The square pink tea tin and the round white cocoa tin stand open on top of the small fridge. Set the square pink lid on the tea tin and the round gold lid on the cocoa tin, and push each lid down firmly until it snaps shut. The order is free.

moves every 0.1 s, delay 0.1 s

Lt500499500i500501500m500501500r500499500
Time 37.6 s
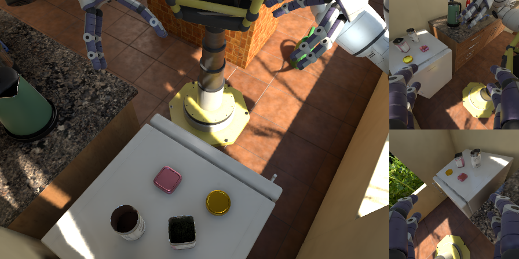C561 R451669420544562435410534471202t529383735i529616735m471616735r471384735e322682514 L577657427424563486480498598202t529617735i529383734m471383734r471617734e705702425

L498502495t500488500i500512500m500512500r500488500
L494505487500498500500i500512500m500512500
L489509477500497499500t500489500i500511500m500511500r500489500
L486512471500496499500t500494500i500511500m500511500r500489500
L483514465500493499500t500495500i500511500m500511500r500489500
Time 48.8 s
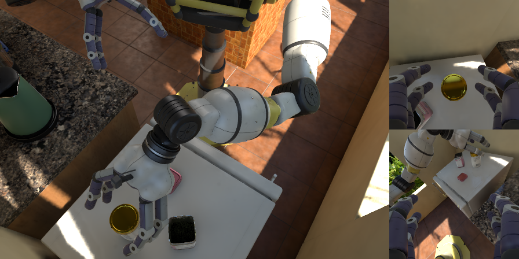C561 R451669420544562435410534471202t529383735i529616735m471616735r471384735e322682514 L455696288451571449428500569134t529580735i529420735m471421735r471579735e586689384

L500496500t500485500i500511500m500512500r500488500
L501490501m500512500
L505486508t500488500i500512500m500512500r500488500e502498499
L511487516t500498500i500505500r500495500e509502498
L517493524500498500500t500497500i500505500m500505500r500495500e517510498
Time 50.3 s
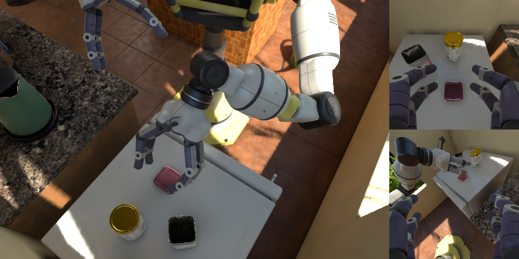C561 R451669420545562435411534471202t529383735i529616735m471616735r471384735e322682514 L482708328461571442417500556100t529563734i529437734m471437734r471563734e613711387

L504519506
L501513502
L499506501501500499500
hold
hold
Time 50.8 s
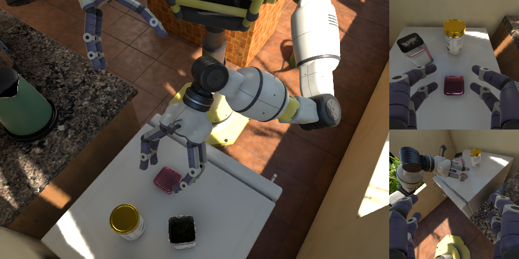C561 R451669421544562435410534471202t529383735i529616735m471616735r471384735e322682514 L482712329462572442417500556100t529563734i529437734m471437734r471563734e614714388

hold
L498506497t500495500i500505500m500505500r500495500
L497512494
L496518493t500495500
L496520495t500497500i500504500m500504500r500496500
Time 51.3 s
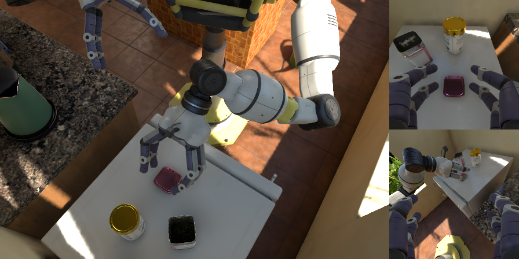C561 R451669420544562435410534471202t529383735i529616735m471616735r471384735e322682514 L481717327462573443417500556092t529558734i529441734m471441734r471559734e614715388

L497517497500500501500t500489499i500516498m500516498r500484498
L499513499t500496500i500506500m500506500r500494500
L501508500t500486498i500519497m500519497r500481497
L501505500t500500501i500498501m500498501r500502501
L500505500r500502501
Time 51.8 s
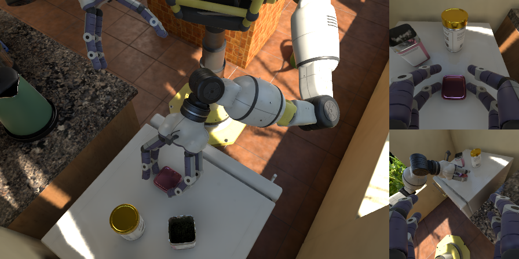C561 R451669421544562435410534471202t529383735i529616735m471616735r471384735e322682514 L480722327461572443417500555063t529546733i529457733m471450734r471550734e615718389

Lt500502501i500497502m500499501r500501501e499505502
Lt500495499i500508499m500507499r500493499
Lt500486497i500521496m500520496r500480496
Lt500479494i500531491m500533492r500467492
Lt500504501i500493501m500504500r500496500
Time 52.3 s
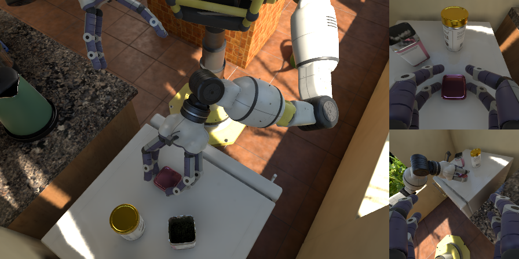C561 R451669420544562435410534471202t529383735i529616735m471616735r471384735e322682514 L481723327462573443417500556041t529536732i529470730m471450734r471551734e615719390

Li500483504m500504501r500496501
hold
Lm500506500r500494500
Lm500507499r500493499
L500501499r500492499
L500496499m500508499r500491499
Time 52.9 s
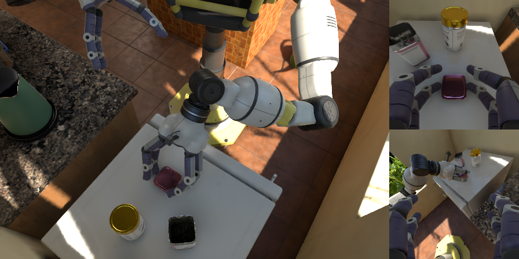C561 R451669421544562435410534471202t529383735i529616735m471616735r471384735e322682514 L481723327462573443417500556068t529547734i529453734m471449735r471551735e615719390

L500489498m500509499
L501480496500497500500m500510499r500490498
L504474494500493500500r500489498
L505474492500489500500m500511499e490471490
L506475489500485499500m500512498r500488498e492456486
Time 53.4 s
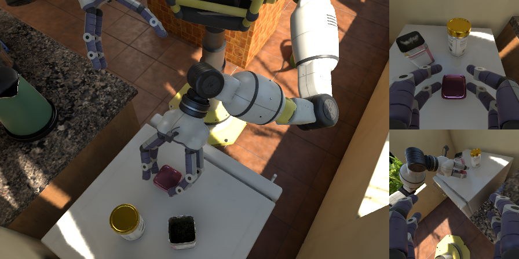C561 R451669420544562435410534471202t529383735i529616735m471616735r471384735e322682514 L482712324467572439412499547069t529547734i529453734m471449735r471551735e612711387

L507476488500483499500m500513498e490453487
L508477487500482499500r500487498e487456490
L508479487501483499500m500514497e486457492
L508480486501483500500r500486497e485458494
L509479486500482500500m500515497r500485497e484459496
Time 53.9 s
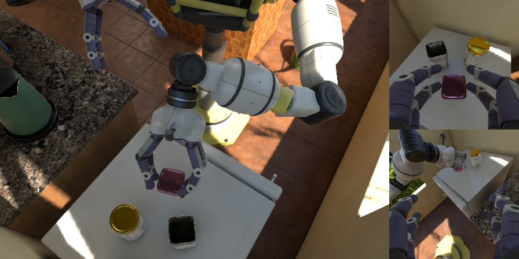C561 R451669420544562435410533471202t529383735i529616735m471616735r471384735e322682513 L488700315491573432401499512069t529547734i529453734m471449735r471551735e605687381

L509479486500483499500m500515497e484460498
L509480486500486499500m500516497r500484497e487462499
L509480485500488500500r500483496e492463500
Re500501500 L508483487500492500500m500517496e498465500
Re500502499 L506485490500496500500m500518496r500482496e503470500
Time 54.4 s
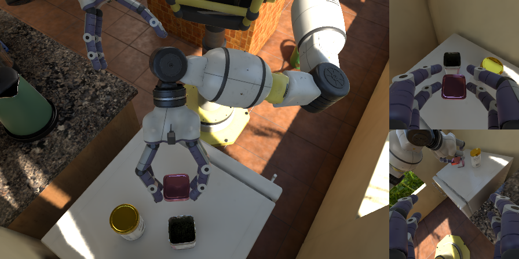C561 R451669420544562435410533471202t529383735i529616735m471616735r471384735e322681514 L493690308507572431401500490069t529547734i529453734m471449735r471551735e599666381

L503494494e503485500
Re500500500 L501496497m500519496r500481496
Le504499500
Re501502497 Lm500520495
Lm500521495r500480495
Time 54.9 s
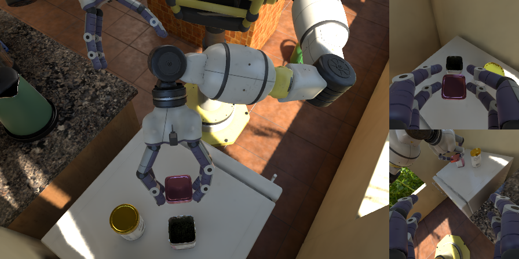C561 R451669420544562435410534471202t529383735i529616735m471616735r471384735e322682513 L494689307508573432401500489069t529547734i529453734m471450735r471551735e600662381

Lr500479495
Lm500521495
Lm500522495r500478495
hold
Lm500523495r500477495
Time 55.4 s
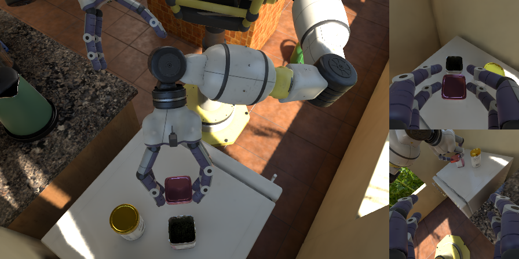C561 R451669421544562435410534471202t529383735i529616735m471616735r471384735e322682514 L494688307508573432401500489069t529547734i529453734m471450735r471551735e600661381

Lm500523494
Lm500524494r500476494
Lr500475494
Lm500525494
Lr500474494
Lm500526494
Lr500473494
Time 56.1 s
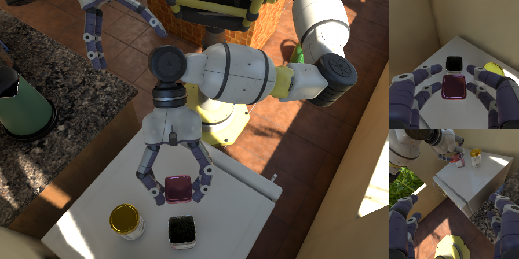C561 R451669420544562435410534471202t529383735i529616735m471616735r471384735e322682514 L494688307508573432401500489069t529547734i529453734m471450735r471551735e600661381

L500500495
L501500487m500527493r500472493e503488501
L502500478e503486501
L504500472m500528493r500471493
L503500468
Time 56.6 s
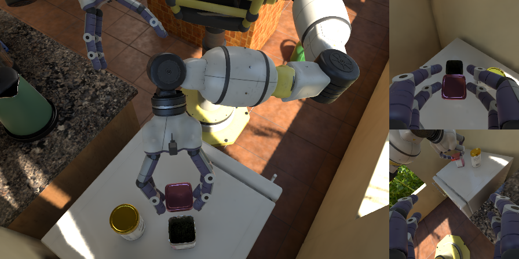C561 R451669421544562435410533471202t529383735i529616735m471616735r471384735e322681514 L496688297509573432401501488069t529547734i529453734m471450735r471550735e599657381

L503501466m500529493r500470493
L503501467
L503501473r500469492
L502503481m500530492
L501507488r500468492
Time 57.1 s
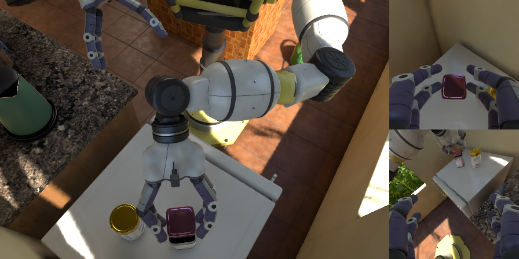C561 R451669420544562435410533471202t529383735i529616735m471616735r471384735e322682513 L497690282508574433401500488069t529547734i529453734m471450735r471550735e596657382

L501509494m500531492
L501508498r500467492
L500507500m500532492
L499507500r500466491
L500507500m500533491
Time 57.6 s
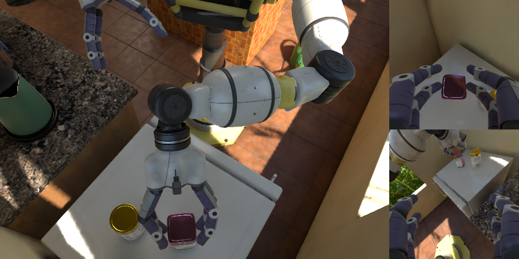C561 R451669420544562435410534471202t529383735i529616735m471616735r471384735e322682514 L497694281508573432401500489069t529547734i529453734m471450735r471550735e597659381

L500507500r500465491
L500508501
L500509501m500534491r500464491
L500509500
L500507499r500464490
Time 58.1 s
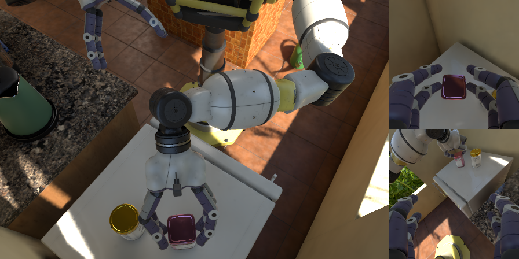C561 R451669420544562435410534471202t529383735i529616735m471616735r471384735e322682514 L497698281508573432401500489069t529547734i529453734m471450735r471550735e598661381

L500506500m500535490r500463490
L500508500m500536490
L500510500
L500511500r500462490
Lm500537490
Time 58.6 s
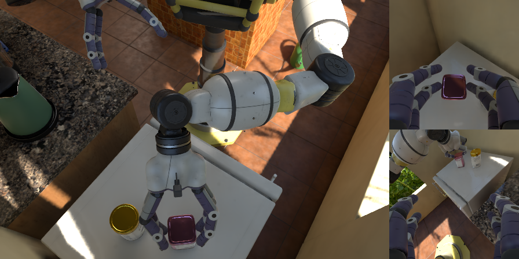C561 R451669421544562435410534471202t529383735i529616735m471616735r471384735e322682514 L497699281507572431401499489069t529547734i529453734m471450734r471550735e598662381

Lr500461489
hold
Lm500538490r500460489
Lt500502500i500497500m500536490r500462489
L500506500t500514500i500485500m500524493r500474492
L500500500t500526500i500474500m500510496r500488496
L500498500t500527500i500472500m500500498r500498498
L500498500m500495500r500503500
Lm500491501r500509501
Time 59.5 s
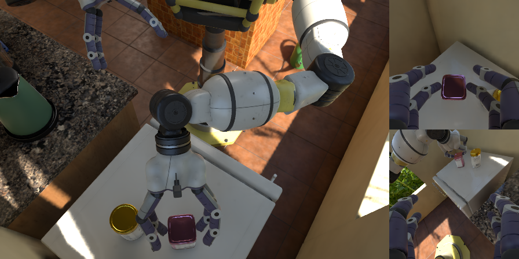C561 R451669420544562435410534471202t529383735i529616735m471616735r471384735e322682514 L497698281508573432401500489122t529574735i529427735m471448733r471551733e598661381

Lm500487501r500513501
Lm500481501r500520501
Lm500482500r500519500
Lm500487500r500514500
Lr500508500
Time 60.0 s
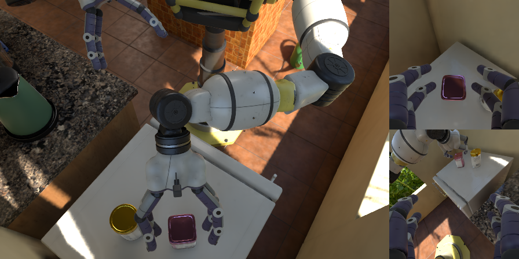C561 R451669420544562435410534471202t529383735i529616735m471616735r471384735e322682514 L497698281508573432401500489130t529578734i529422734m471426735r471573735e598661381

hold
L500495501
L500486502
L500477505
L499470509
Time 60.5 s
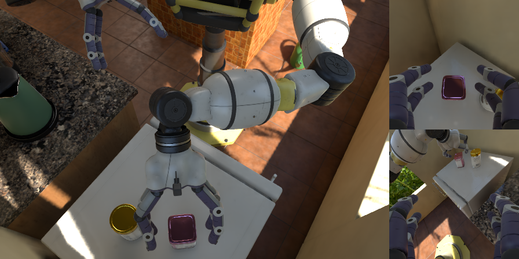C561 R451669420544562435410534471202t529383735i529616735m471616735r471384735e322682514 L497694282508572431401500489130t529578734i529422734m471422734r471578735e598658381

L498467517
L497467528
L496472537
L496478542e500492501
L496482543e498493501
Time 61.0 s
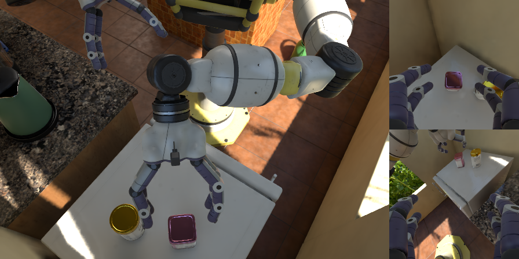C561 R451669420545562435411534471202t529383735i529616735m471616735r471384735e322682514 L496677296506572431401499490130t529578734i529422734m471422734r471578735e600651382

L496484538e500479504
L497488530e499475505
L498491524e499478505
L499494514e499484504
L500498505e498492502
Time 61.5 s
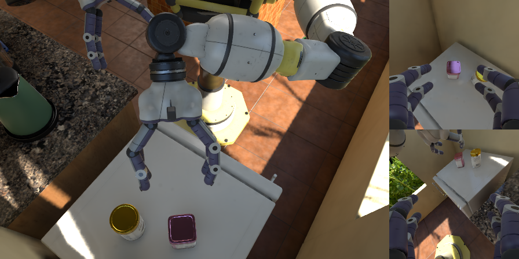C561 R451669421544562435411534471202t529383735i529616735m471616735r471384735e322682514 L494670314507571430401499489130t529578734i529422734m471422734r471578735e601641384

L500500500502500500500e500496501
Le500499500
L500501500
hold
L500501500
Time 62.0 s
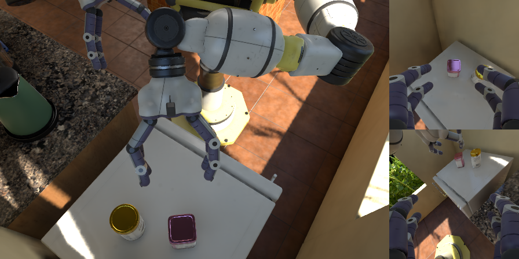C561 R451669420544562435410534471202t529383735i529616735m471616735r471384735e322681514 L494670314507573432401499489130t529578734i529422734m471422734r471578735e601641384

hold
hold
hold
hold
hold
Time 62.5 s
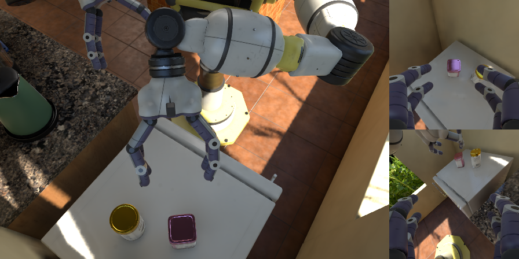C561 R451669420544562435410534471202t529383735i529616735m471616735r471384735e322681514 L494670314507573432401500489130t529578734i529422734m471422734r471578735e601640384

hold
hold
hold
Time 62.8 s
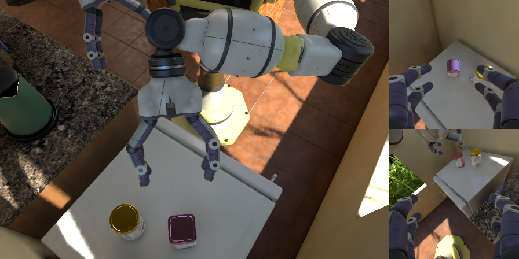C561 R451669420544562435410534471202t529383735i529616735m471616735r471384735e322681514 L494670314507573432401500489130t529578734i529422734m471422734r471578735e601640384

hold
hold
hold
hold
hold
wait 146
done
